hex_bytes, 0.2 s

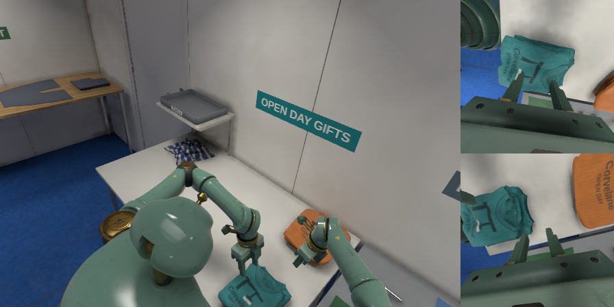R 291 816 555, -16 97 17, 77 2 64, 35. L 111 835 534, 12 98 -13, 72 0 69, 52. Base. Camera 997, 3 56 83, 100 -5 0

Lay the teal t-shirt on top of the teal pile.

7FB80C7A07727F2846A468A192475680880180B926800800800
